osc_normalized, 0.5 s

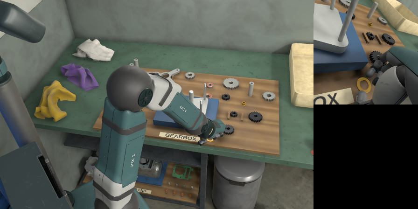R 491 129 7, -1 20 -98, 100 -4 -1, 19, tips 16 23 106, 17 69 107, 6 44 74. Base. Camera -69 -478 930, 37 64 -67, 83 -55 -7

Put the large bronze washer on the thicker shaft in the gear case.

[0.000, 0.000, 0.000, 0.000, 0.000, 0.000, 0.81, 0.006, 0.023, -0.001, 0.007, -0.056, 0.002, 0.000, 0.000, 0.000, 0.000, 0.000, 0.000]
